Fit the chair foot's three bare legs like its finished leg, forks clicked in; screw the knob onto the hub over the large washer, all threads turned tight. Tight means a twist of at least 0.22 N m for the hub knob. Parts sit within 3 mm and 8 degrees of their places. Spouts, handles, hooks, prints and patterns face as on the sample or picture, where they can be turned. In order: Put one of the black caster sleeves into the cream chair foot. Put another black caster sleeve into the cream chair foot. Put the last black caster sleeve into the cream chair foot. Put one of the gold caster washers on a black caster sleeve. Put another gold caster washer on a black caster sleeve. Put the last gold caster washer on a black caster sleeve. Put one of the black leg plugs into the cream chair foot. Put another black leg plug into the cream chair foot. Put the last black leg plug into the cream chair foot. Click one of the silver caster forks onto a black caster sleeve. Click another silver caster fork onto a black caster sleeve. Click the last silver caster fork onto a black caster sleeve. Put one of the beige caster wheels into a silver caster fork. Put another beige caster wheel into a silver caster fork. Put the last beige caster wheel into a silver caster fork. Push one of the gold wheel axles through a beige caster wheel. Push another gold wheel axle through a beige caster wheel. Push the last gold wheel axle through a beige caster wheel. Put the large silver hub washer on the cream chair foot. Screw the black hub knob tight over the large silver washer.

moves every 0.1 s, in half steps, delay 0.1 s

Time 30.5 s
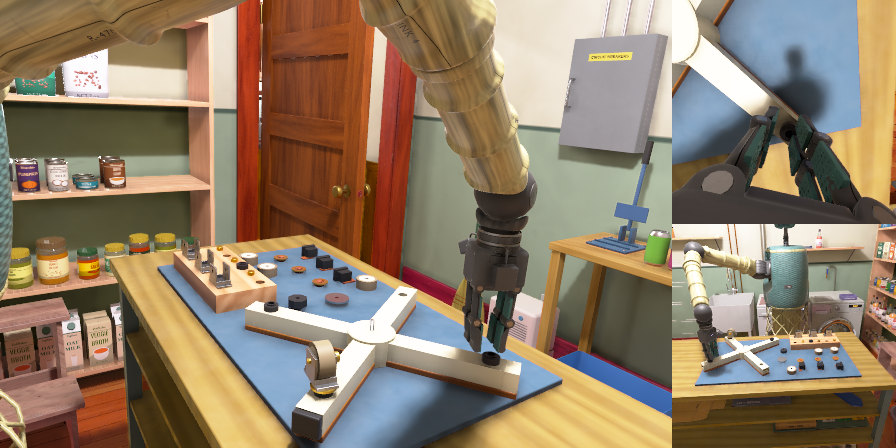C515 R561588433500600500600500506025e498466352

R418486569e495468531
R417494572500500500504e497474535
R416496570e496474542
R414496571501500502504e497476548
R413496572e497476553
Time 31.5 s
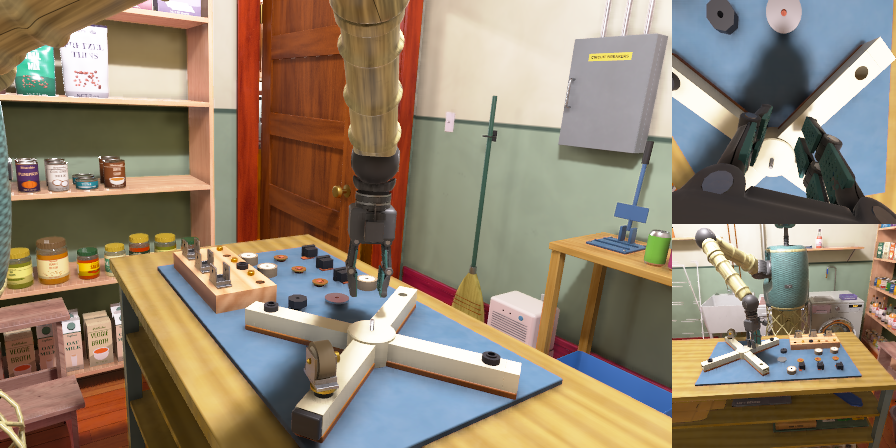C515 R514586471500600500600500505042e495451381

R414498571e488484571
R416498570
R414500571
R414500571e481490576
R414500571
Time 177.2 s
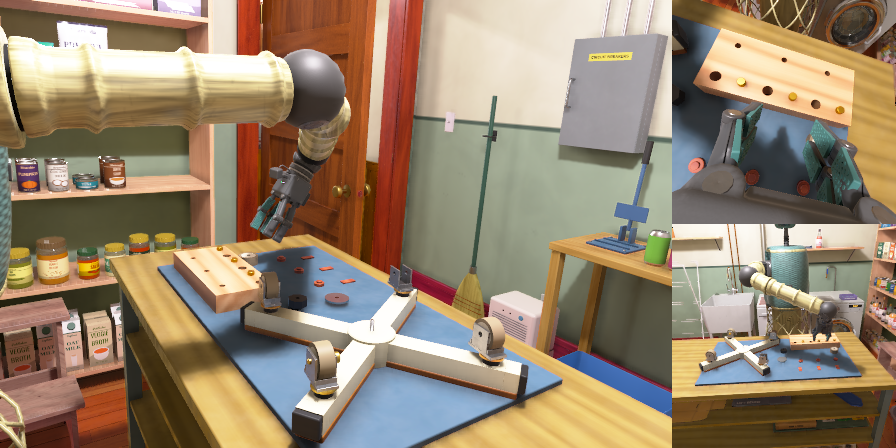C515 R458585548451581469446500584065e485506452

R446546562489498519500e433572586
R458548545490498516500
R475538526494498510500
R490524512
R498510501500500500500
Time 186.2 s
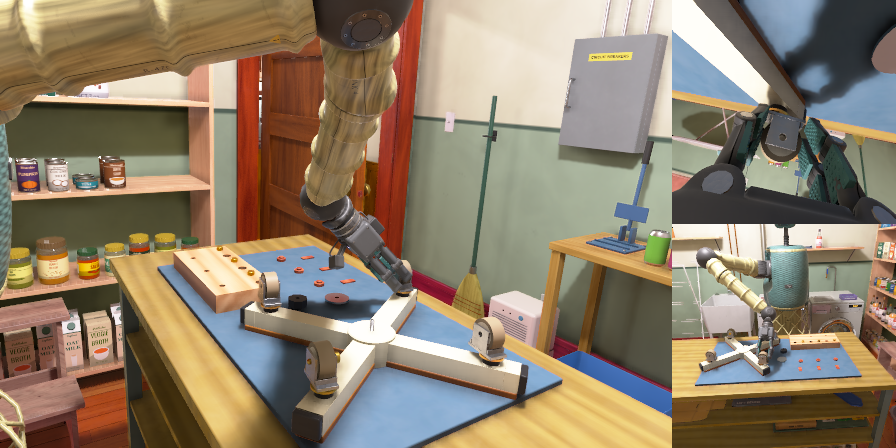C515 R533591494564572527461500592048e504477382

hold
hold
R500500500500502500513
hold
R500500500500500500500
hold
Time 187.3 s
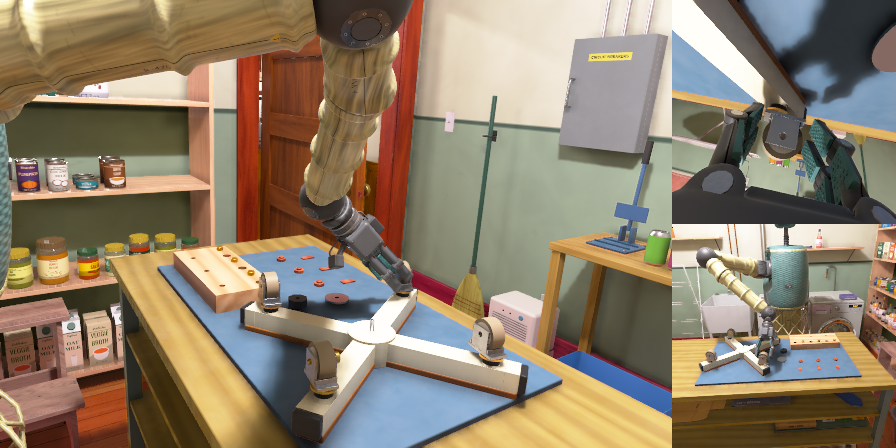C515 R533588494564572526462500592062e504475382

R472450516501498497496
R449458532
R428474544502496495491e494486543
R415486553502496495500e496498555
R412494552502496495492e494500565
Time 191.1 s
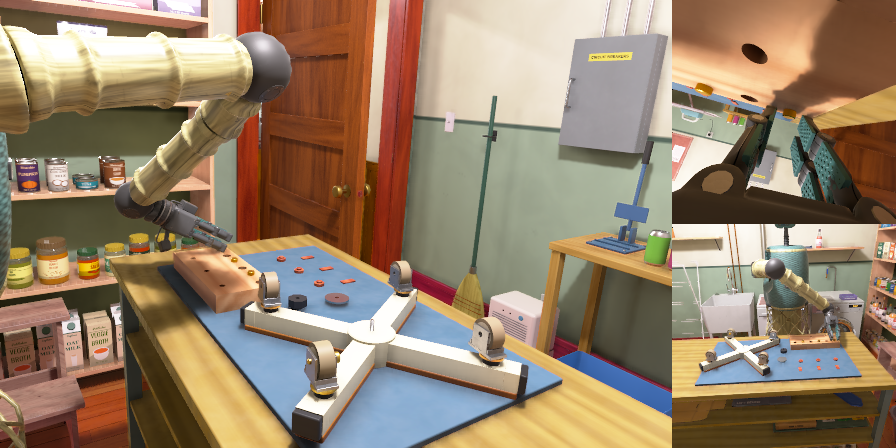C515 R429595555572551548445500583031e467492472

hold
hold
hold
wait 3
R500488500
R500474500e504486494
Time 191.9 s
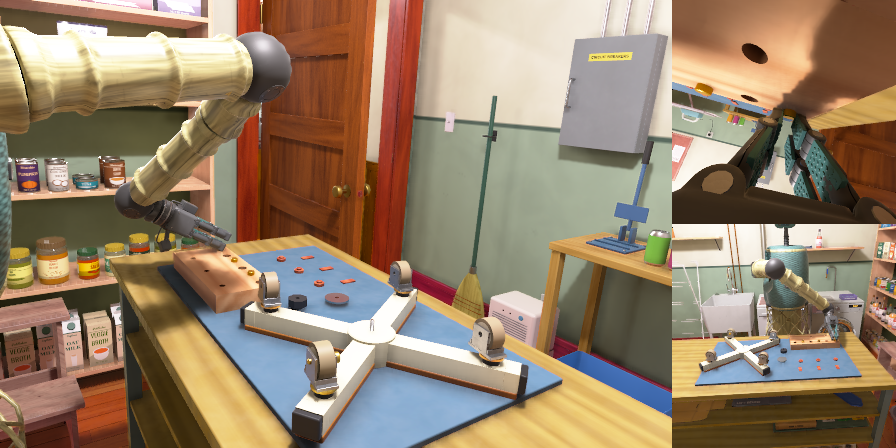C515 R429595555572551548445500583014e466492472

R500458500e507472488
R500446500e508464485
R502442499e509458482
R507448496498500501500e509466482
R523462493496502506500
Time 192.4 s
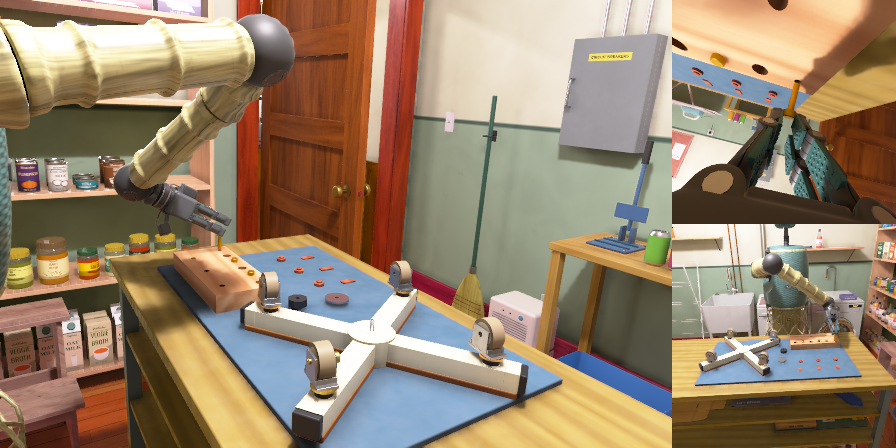C515 R429582555572551548445500583014e469483468

R542478486492502511500
R565488477488502517500e553478432
R581490469486502522500e566486412
R594494465484504526500e570490401
R600498464483504528500e563490400
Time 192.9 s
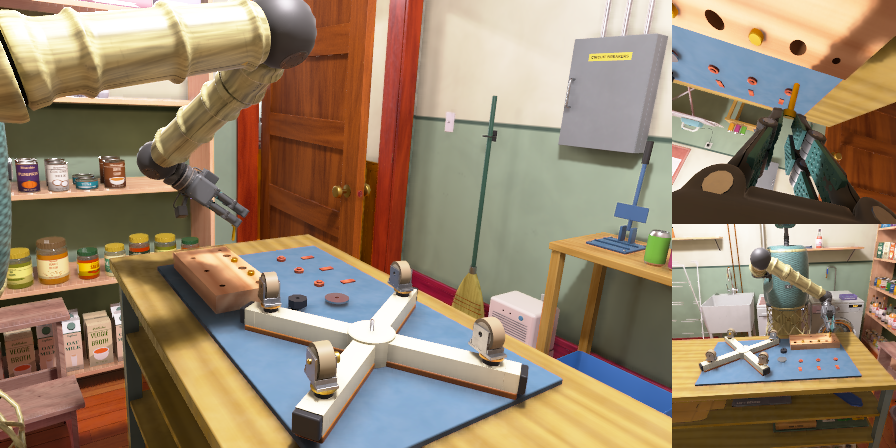C515 R445577549564565540446501584014e483478449

R600500467483504528500e556494401
R600500467485504528500e548500407
R601500470485504528500e541504415
R602502472485504528500e535508425
R601504475485504528500e530516434
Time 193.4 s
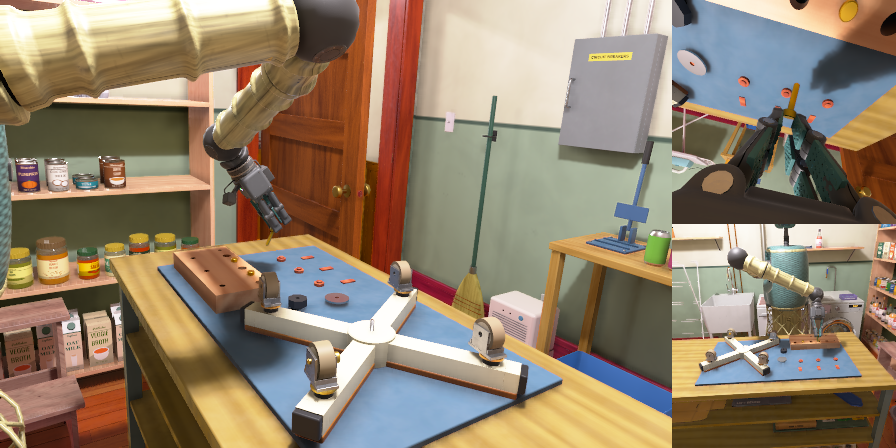C515 R473577540545585526450500586014e496478424

R601502475485504528500e526522440
R600502473485504528500e522526449
R600504473485504528500e518528460
R600504473485504528500e515532471
R600504471486504527500e513538480
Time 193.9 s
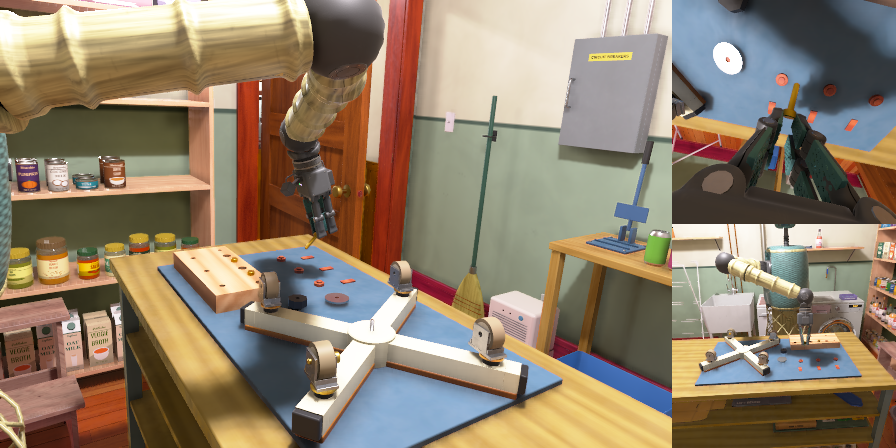C515 R501578534521597511453500588014e502485412

R601506470486504527500e509538491
R601504470486504527500e505538506
R599506470486504527500e503542514
R596508469486504527500e499546525
R596510469486504527500
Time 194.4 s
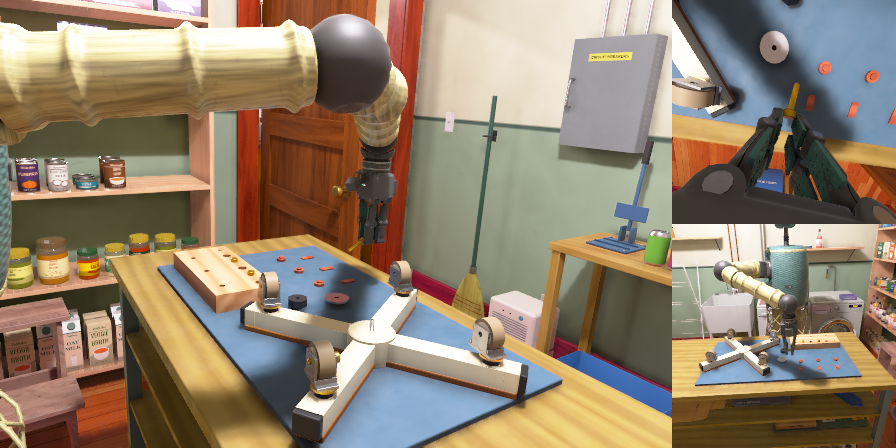C515 R529579525494600498457500590014e503497413

R593512468486504527500
R581512469487504524500
R566512472489502519500
R555512475492502515500
R532508484
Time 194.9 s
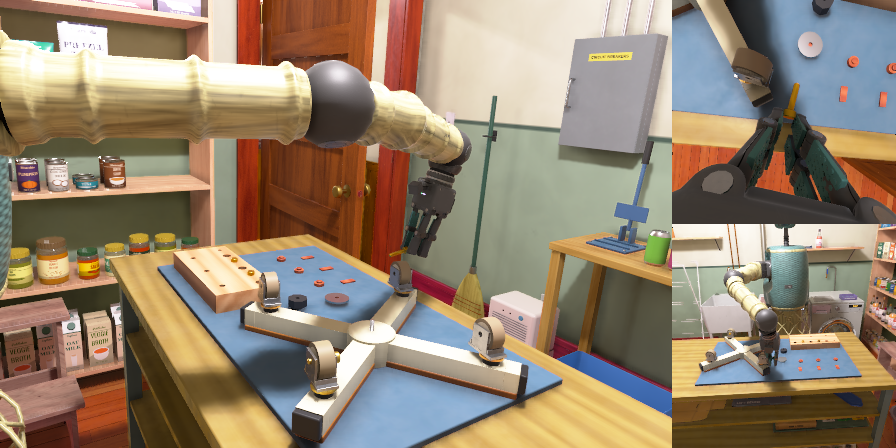C515 R552582517471595488460499592014e497509429

R509502496496500502500
R500498500
hold
hold
hold
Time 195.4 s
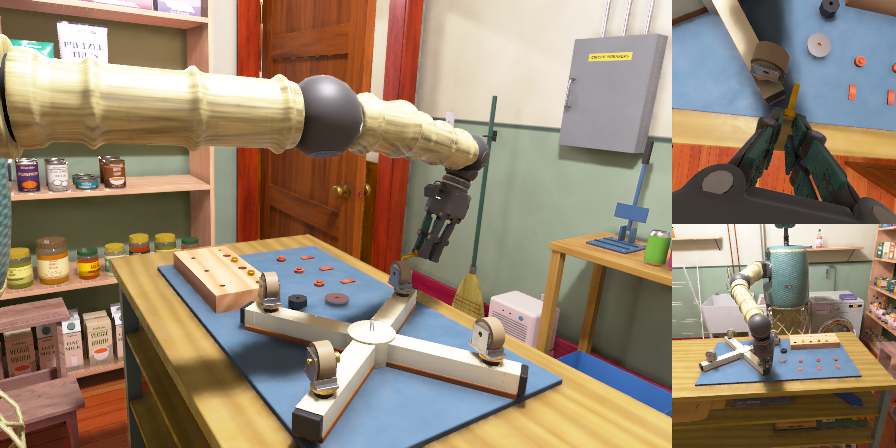C515 R555583516468594487460500592014e496510432

hold
hold
R498496501
Re504508498
hold
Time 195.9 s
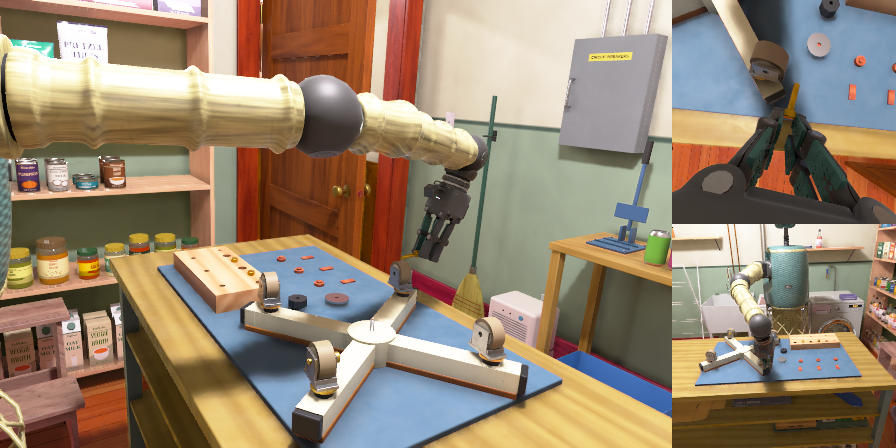C515 R555583516468594487460500592014e496510432

Re503516496
Re502514495
Re501522497
Re501516497
Re499520498
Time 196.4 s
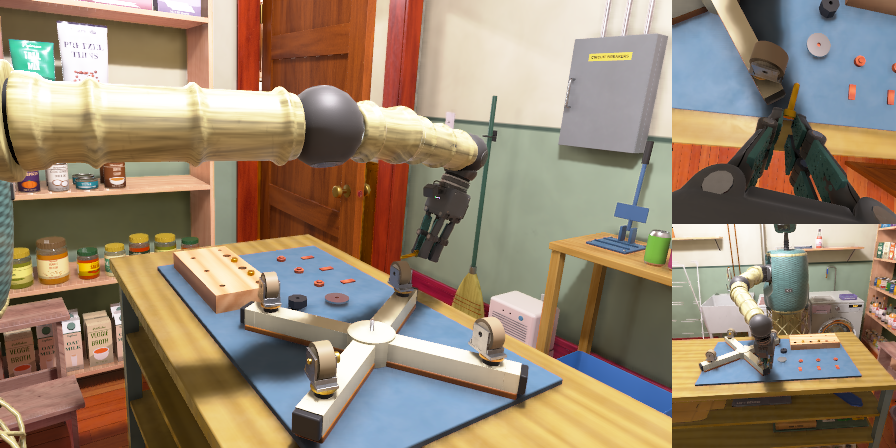C515 R555583516468594487460500592014e497515431

Re500520500
Re500520500
Re500518500
Re500516500
Re501516502
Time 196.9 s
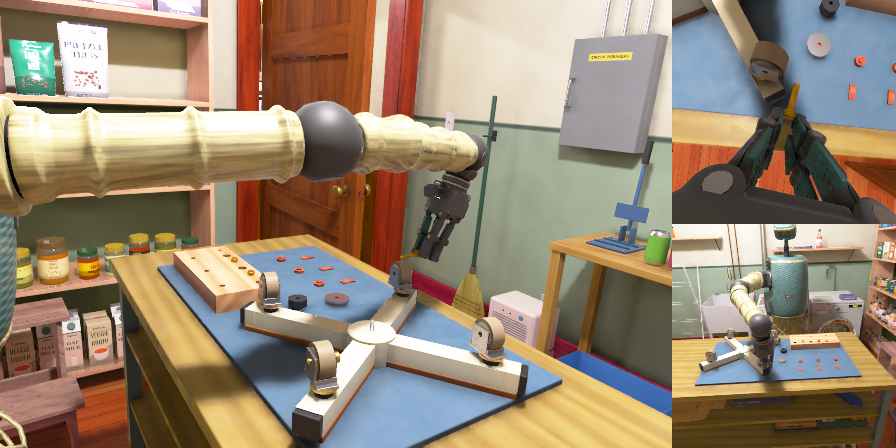C515 R555583516468594487460500592014e497520430

R498500501e500516500
Re499510503
R500502500
hold
hold
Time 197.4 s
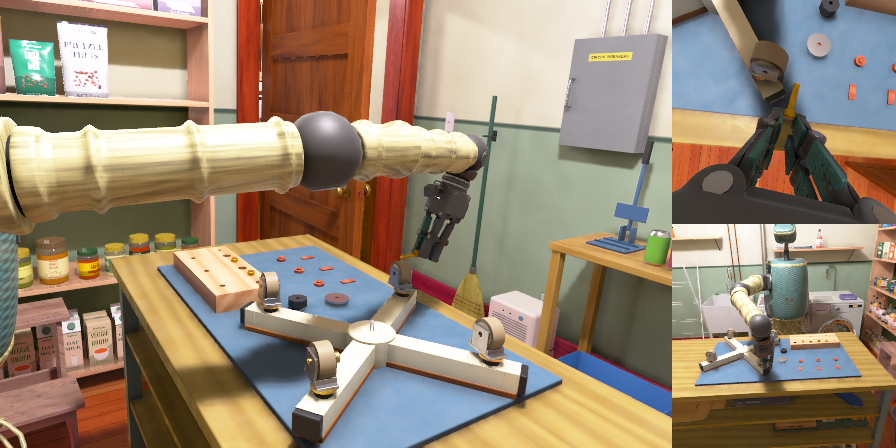C515 R555583516468594486460500592014e497522430

hold
R507506492497500504500
R515510486497500508500
R519512484496502511500
R519512484495502509500
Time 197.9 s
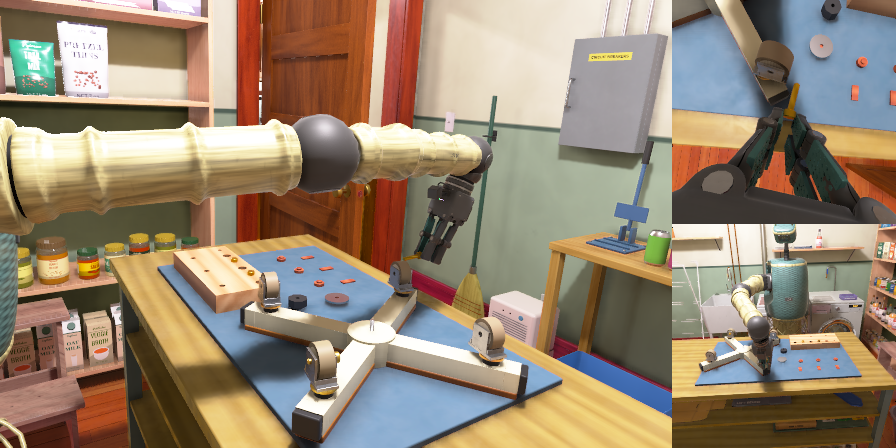C515 R557585514464592486460499592014e494526436

R521512483495500507500
R514510484495500507500
R503506492
hold
hold
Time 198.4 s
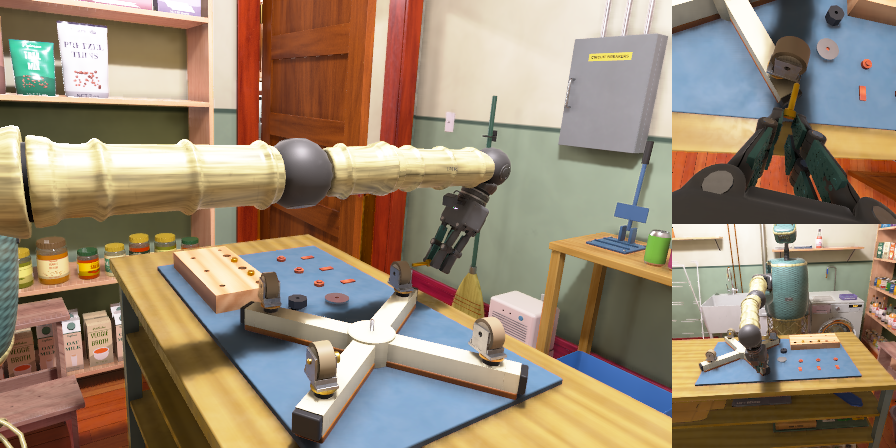C515 R561587510459589483461500592014e486534450

hold
R498504496499500503500e497506504
R497504495e497506504
Re500502500
hold
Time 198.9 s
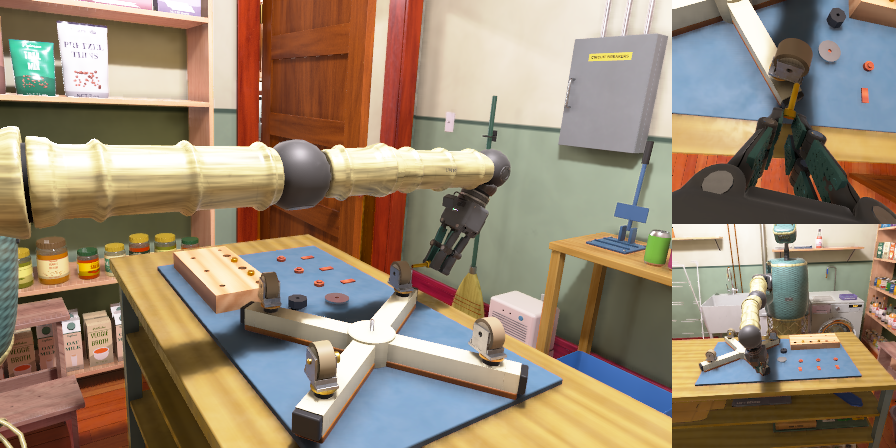C515 R561588509458589482461500592014e486535451

hold
hold
R498500496499500503500e509496487
R497504490e520494472
R497508486498502505500e521494470
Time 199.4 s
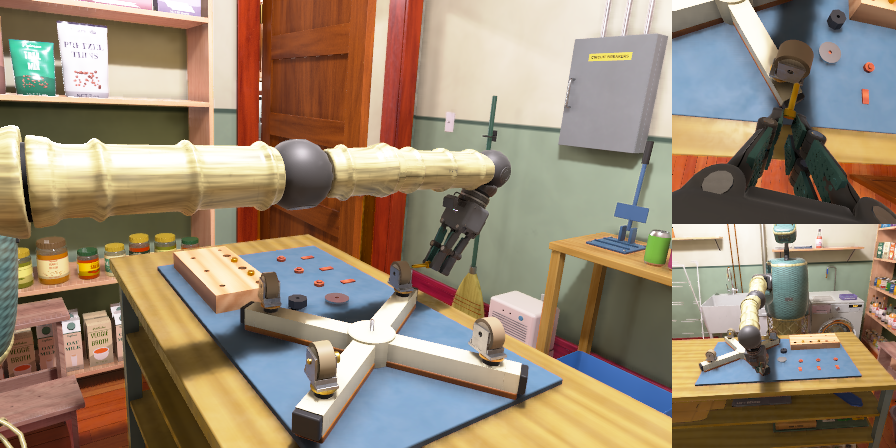C515 R560588508457588482461500592014e488534448

R495510485498502505500e519496471
R496506487498500505500e513496480
R497504490
hold
R497502499
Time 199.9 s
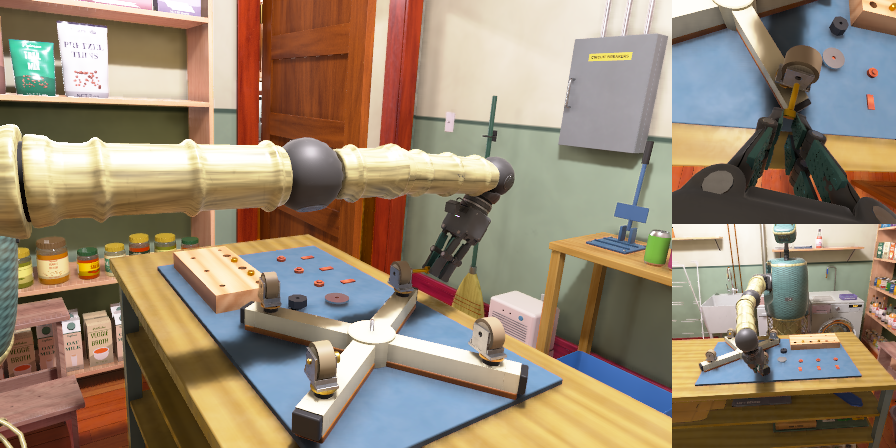C515 R560590505454587481462500592014e491533443

hold
hold
hold
hold
hold
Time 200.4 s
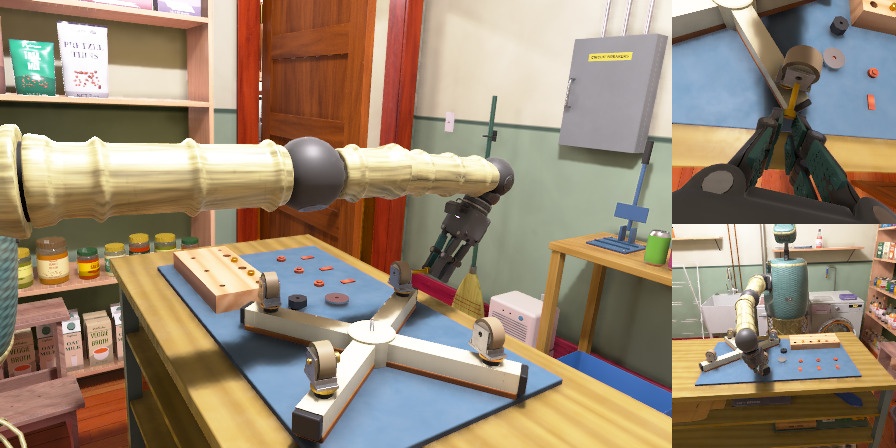C515 R559590505454587481462500592014e491533442

hold
R496500500
R495500498
R496498495
R495500498
R493500499
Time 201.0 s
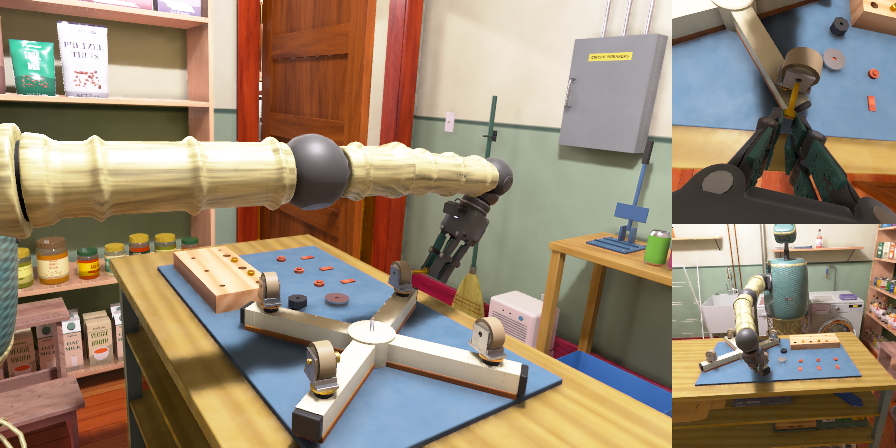C515 R559590505454587481462500592014e494531438

R492498497
R490496494
R486498494
R481502494
R482502495
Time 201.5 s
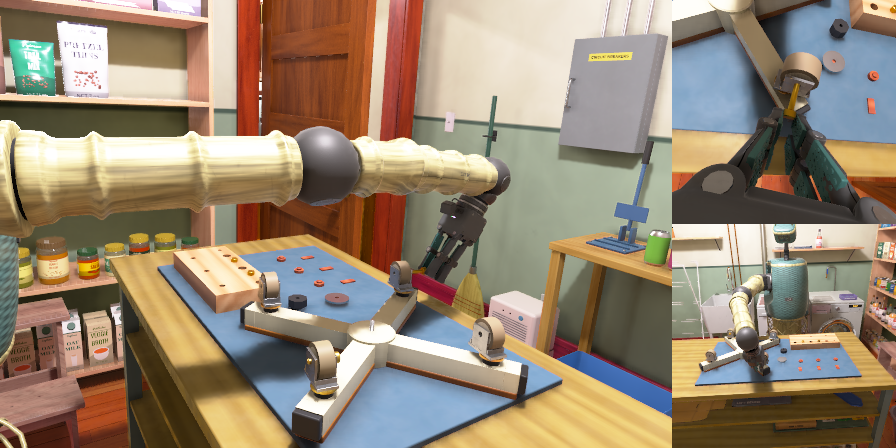C515 R557590504454587481462500593014e497527430

hold
R493500499
hold
hold
R489500496
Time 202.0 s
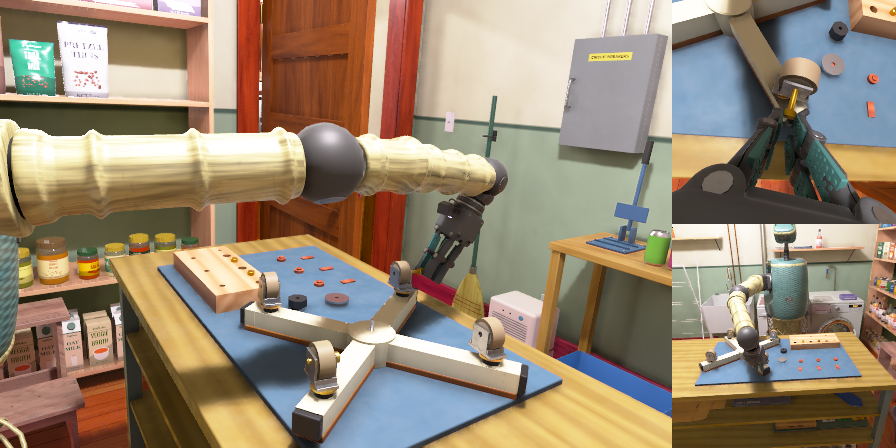C515 R555590503454587481462500592014e498526429

R484500494
R479500493
R476500492
R476502492
R476502492
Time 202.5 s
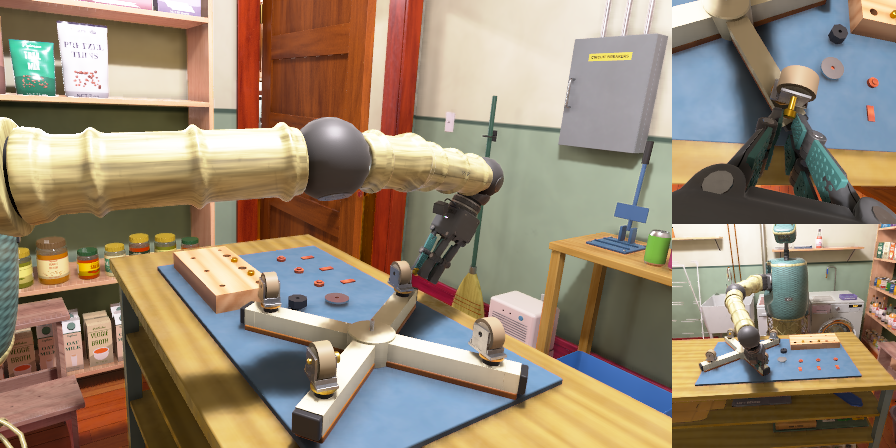C515 R552590502454587481462500592014e500523422

R478502491
R480502492
hold
hold
R489502496
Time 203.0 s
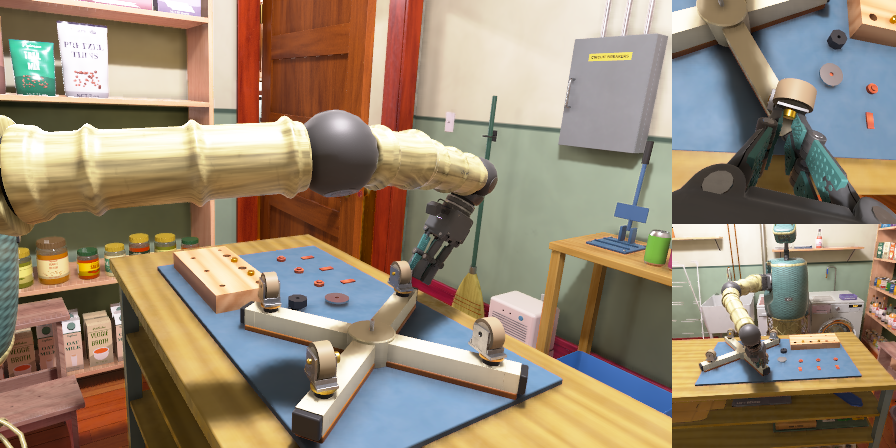C515 R549590501454587481462500592014e501521418

R488502497
hold
hold
R495502498
R500502500
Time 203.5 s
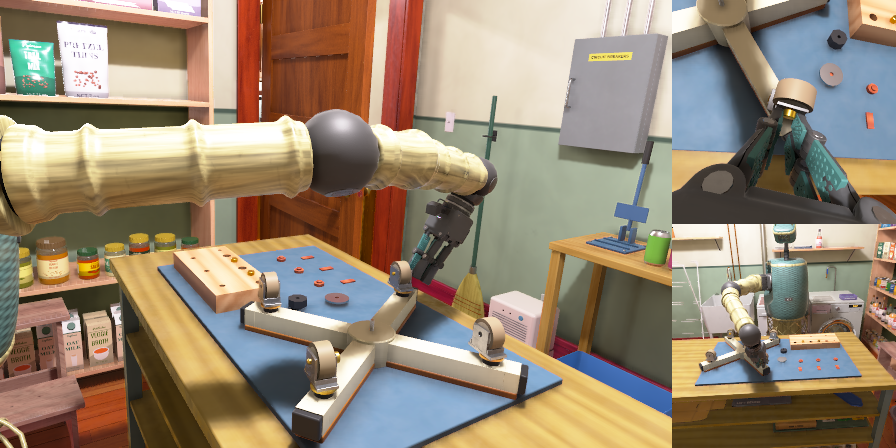C515 R549590501454587481462500592014e501521418

hold
R500502500500500500514
hold
R500500500
hold
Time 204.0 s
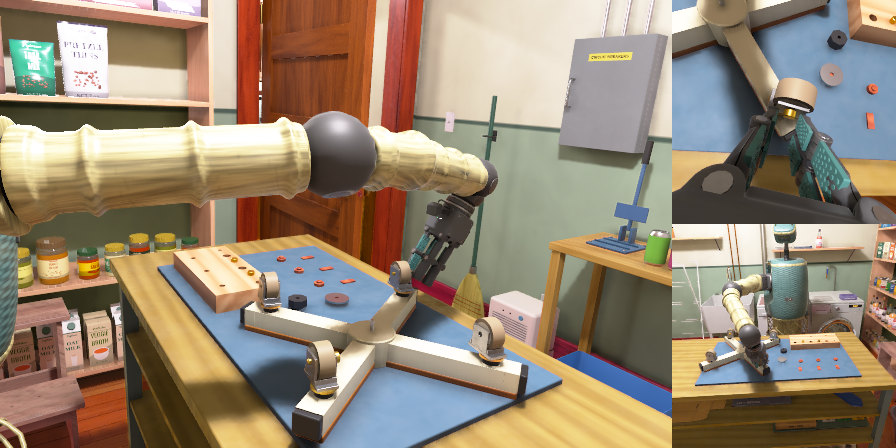C515 R549591501454587481462500592028e501522419

hold
hold
hold
R502490504
R502476508501500497500
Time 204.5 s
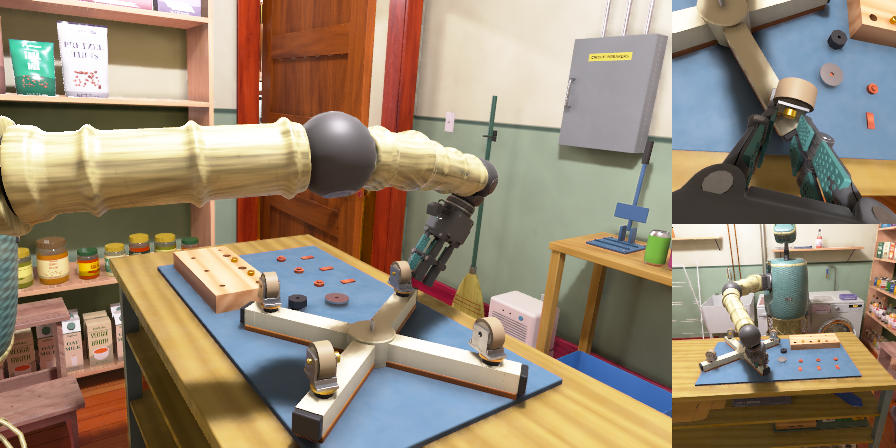C515 R550590501454587481462500592028e501522419

R487460515504500489500e504470476
R466450521506500481500
R441452525510500475500
R417460527513500471500
R405472529513500471500
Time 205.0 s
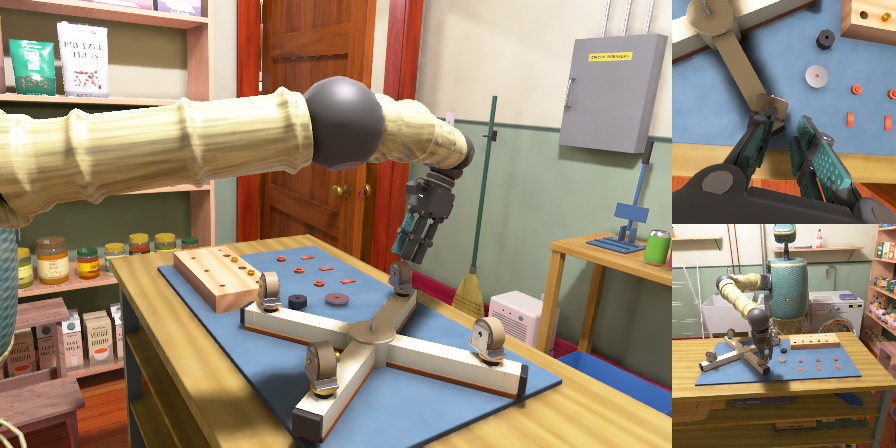C515 R538579507471595487462500592028e502507406

R399478530514500469503e498442445
R395486531514502469500e493446459
R395490531515502471500e489448474
R398492532513500471500e486450489
R396496533512500470500e482450504
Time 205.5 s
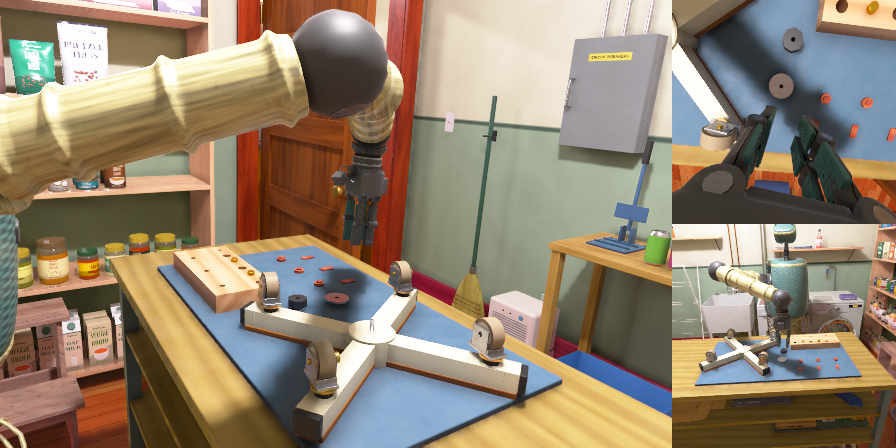C515 R510575515500600500462500592031e500491397

R394498534514500469500e477446518
R395498531514500469500e474446528
R395500531512500470500e467446543
R398504532513500471500e463448556
R396506533513500471500e457452568
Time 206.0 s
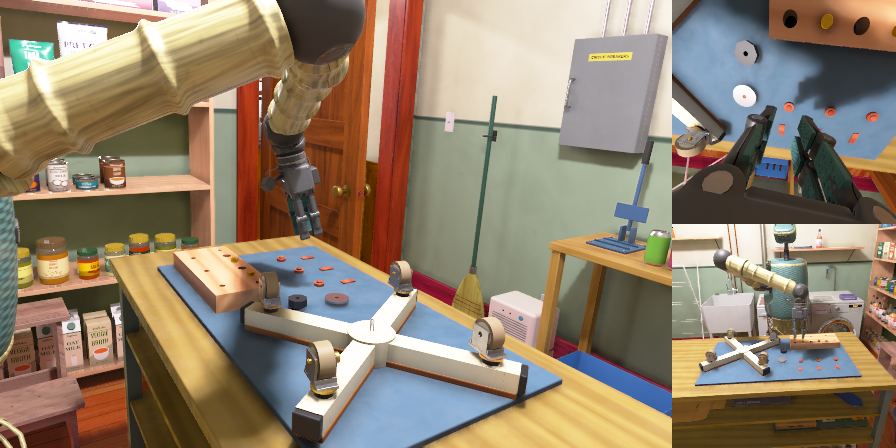C515 R481575523529595512462500593031e491476407

R395508531512500470500e452456579
R397516530512500470500e447466593
R400522531514500469500e442474604
R408536530514500469500e438488610
R417546527512500470500e437504613
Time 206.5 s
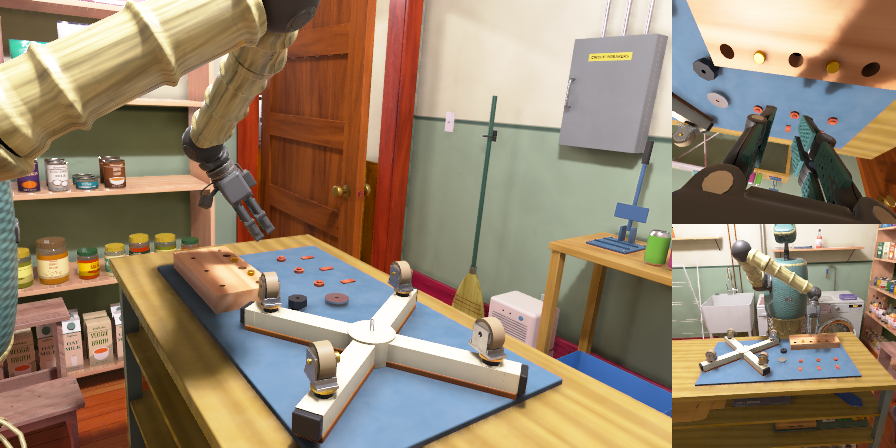C515 R454581531555580523462500593031e476468433

R438554519509500478500e450518598
R459554511506500484500e465526575
R480540505503500492500
R494526501
R500510500
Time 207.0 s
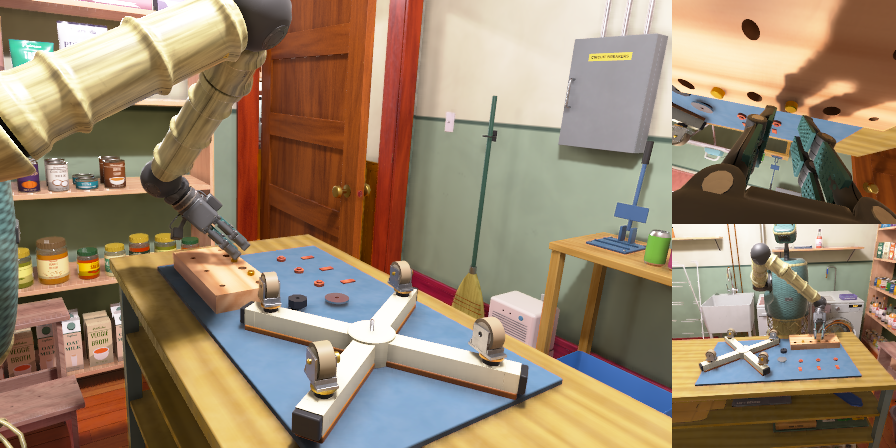C515 R444593534565571526462501593031e468473451

hold
R500500500
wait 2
R500502500
R500506500
R498506501
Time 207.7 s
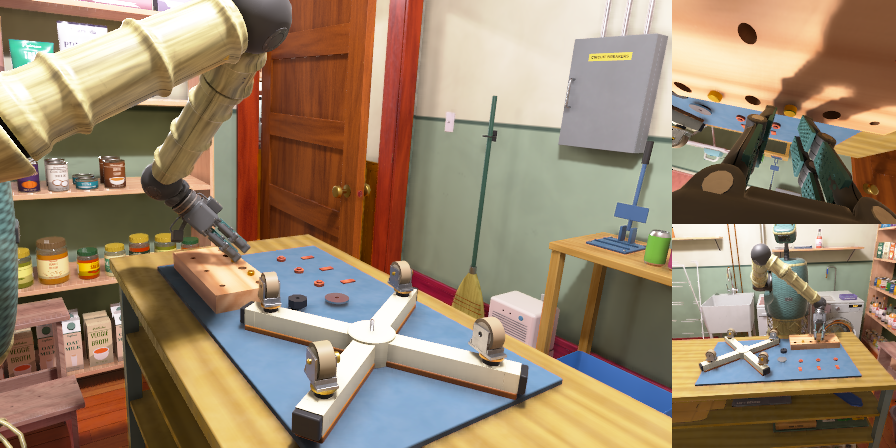C515 R444594534565571526462501593031e468474451

R498506501
hold
hold
R500500500500500500469
hold
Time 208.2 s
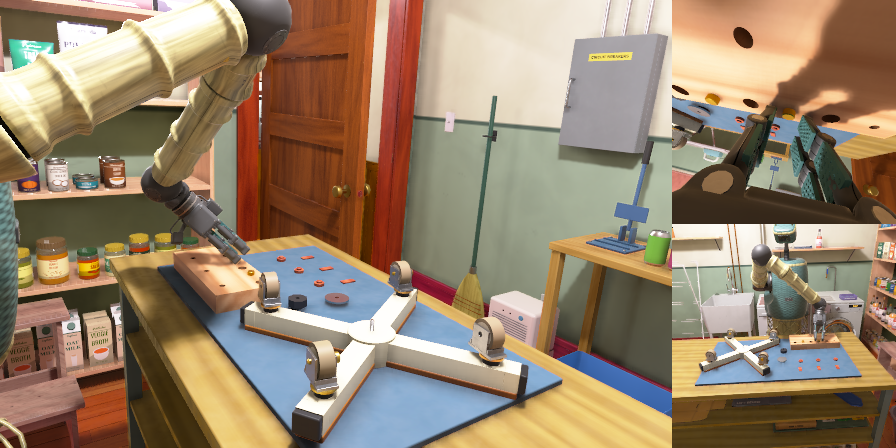C515 R444595534565571526462501593031e468474452

hold
hold
hold
hold
R500488500
R500474500e501486488
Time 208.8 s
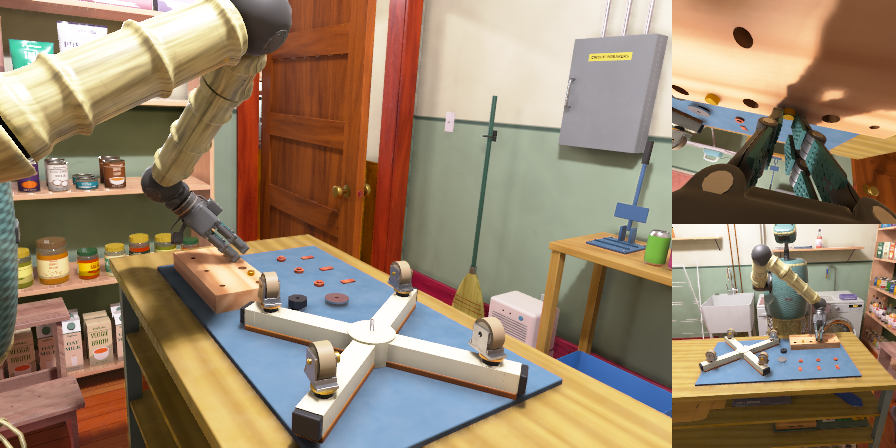C515 R444594534565571526462501593014e468474452

R499456498e501476479
R500444500e498466474
R502442499e497464470
R503448496499500503500e502470468
R510462488497500508500e515480457
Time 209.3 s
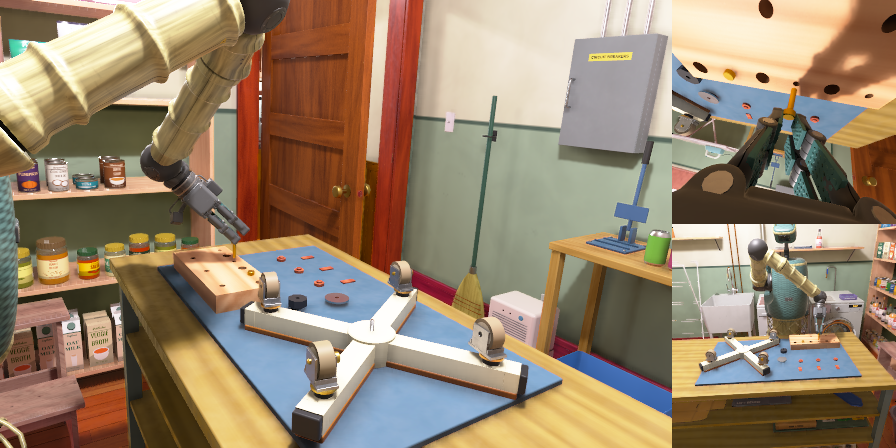C515 R444581534564572526462500592014e468466444

R521478479494500516500e531492445
R533488468489500523500e547502428
R542492459488500530500e558512414
R546496453487500533500e561520406
R548498452485500534500e558528405
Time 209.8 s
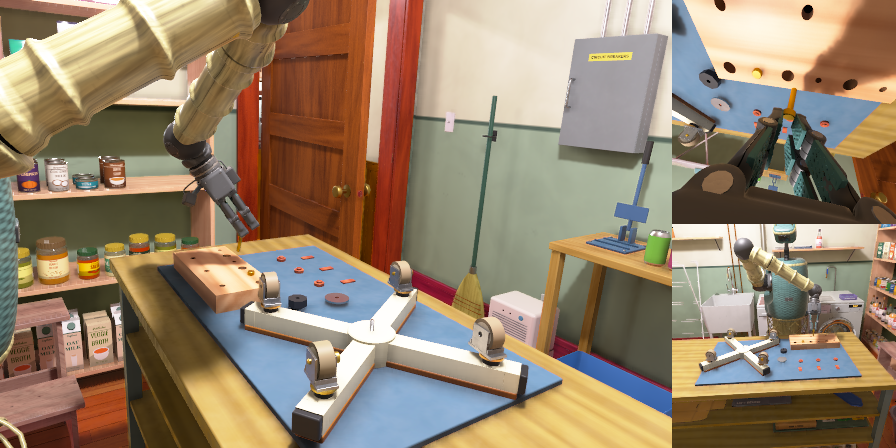C515 R453577525546587519462500592014e480467424

R548500452484500537500e555536408
R549502454484500537500e552540415
R551504453485500534500e546544422
R551506453485500534500e540548427
R551504453485500534500e535550431
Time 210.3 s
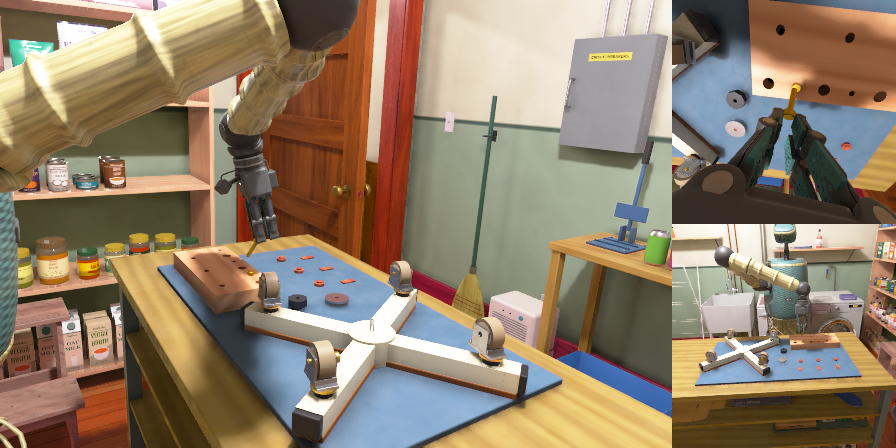C515 R467577512515599506461500592014e494478401

R551504453484502537500e531550440
R549506454484502537500e528552448
R549508454485500534500e525554456
R549510454485500534500
R547510455485500534500
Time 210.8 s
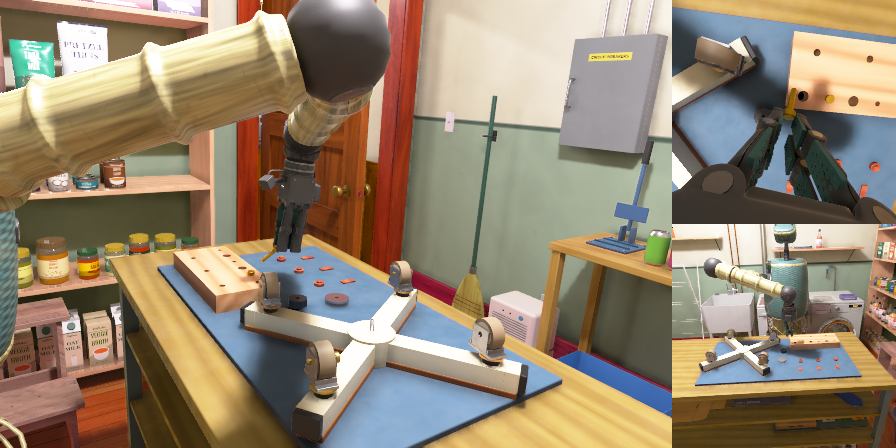C515 R480579499481598493462500593014e501492387

R546512453485500534500
R546516453485500534500e514550480
R542522453485500534500e514554489
R538526455484500535500e513554494
R531532458485500534500
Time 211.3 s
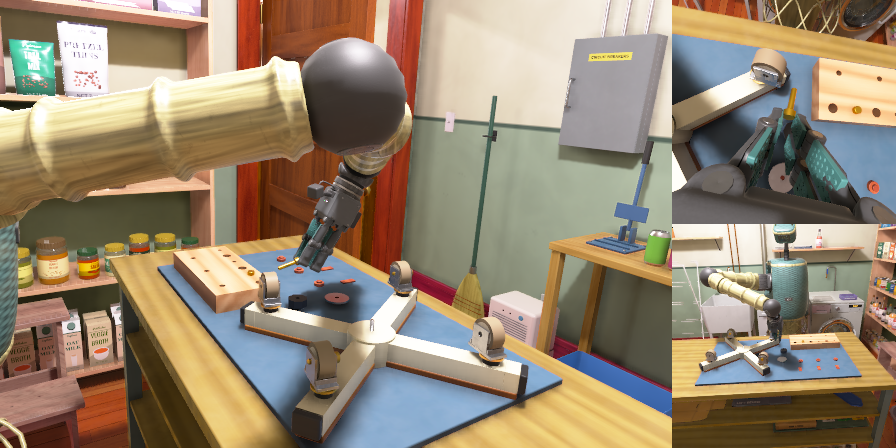C515 R493584486451585480462500593014e505506381

R521536461486500531500
R508532467490500525500
R499524476493500517500
R493514486495498509500
R492506493497498504500
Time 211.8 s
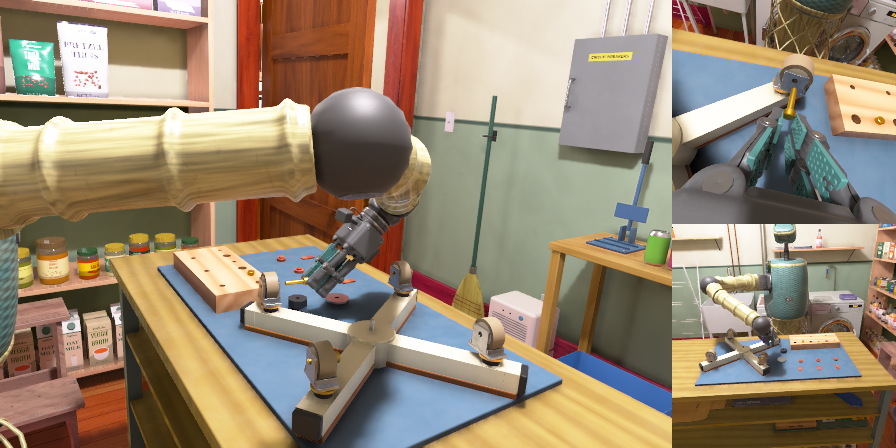C515 R495591478435571473462500593014e507515381

hold
hold
R498500501
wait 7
R497498499
R495498498
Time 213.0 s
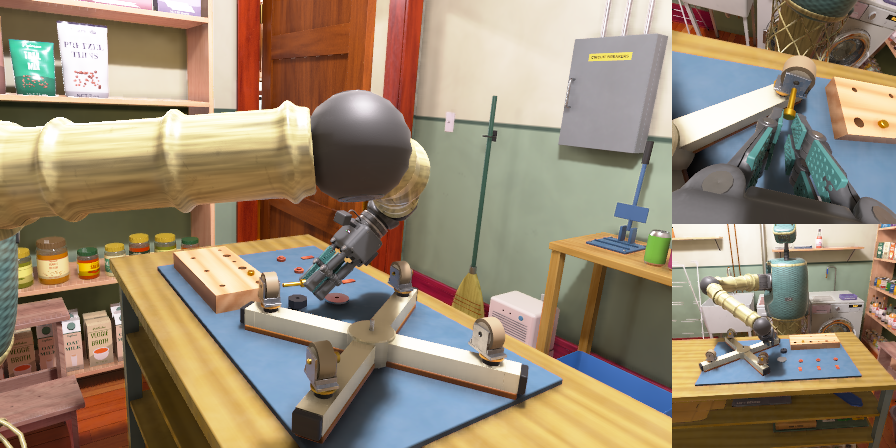C515 R494592478434571473462500592014e507515381

R493498499
R494498501
R496498500
R495500498
R492500497
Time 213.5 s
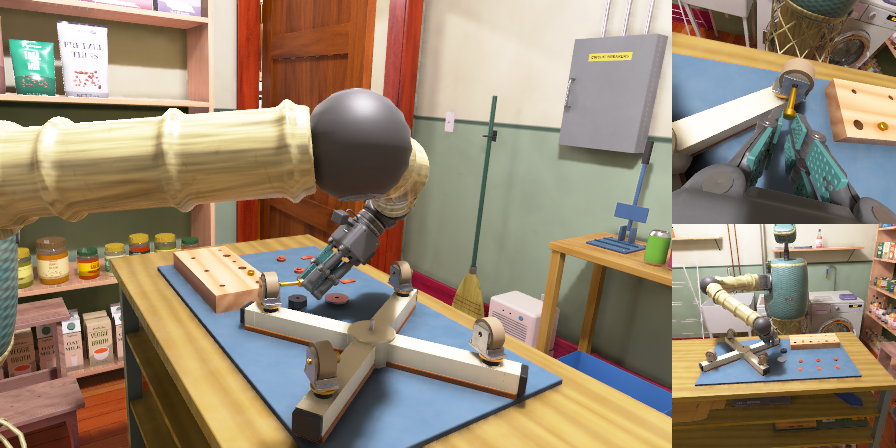C515 R493591478435571473462500592014e507515380

R489500496
R489498496
R487498495
R481498494499500503500
R481500494
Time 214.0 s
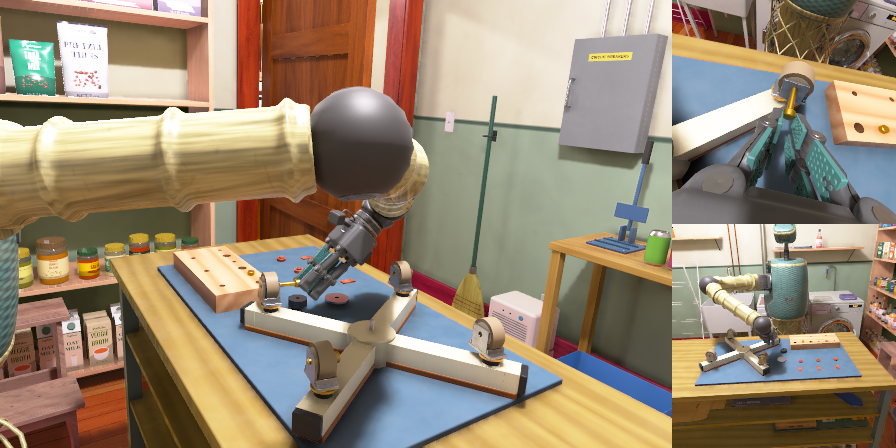C515 R491591477434571473462500593014e507514379

hold
hold
hold
hold
hold
R485500496
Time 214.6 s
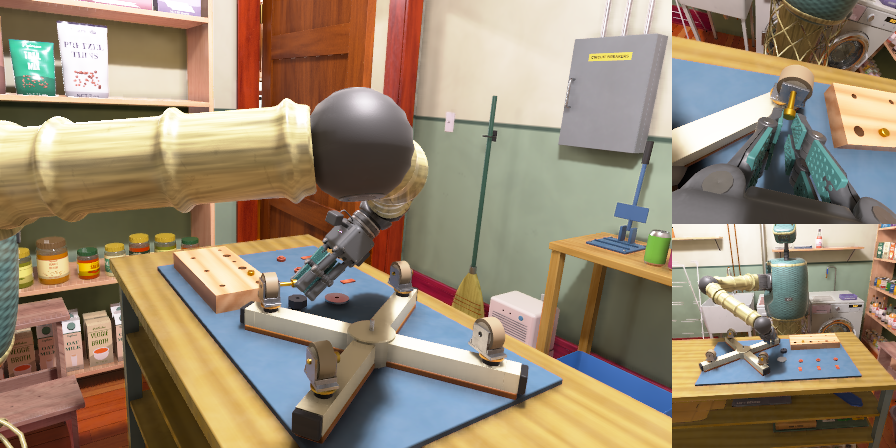C515 R490591477434570473462500593014e507515378

R479500494
R476498492
R473498491e500504482
R472500489500500500500
R472500489
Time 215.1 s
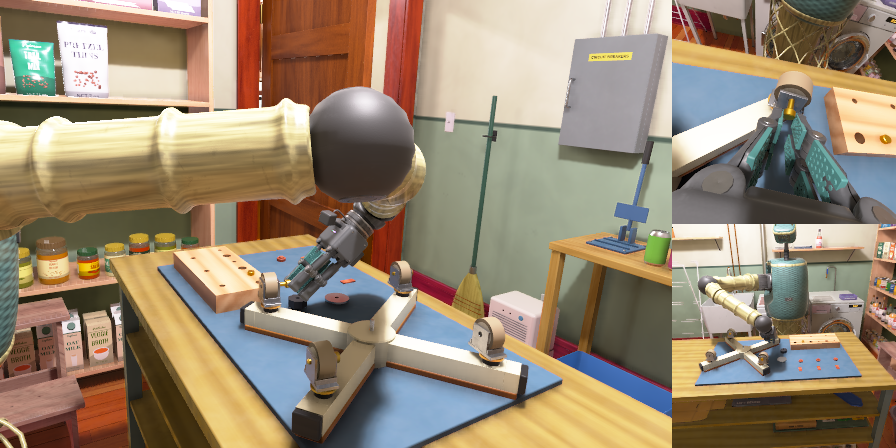C515 R486591475434570473462500593014e507515376

R476500492
R479500493
R482500495
hold
hold
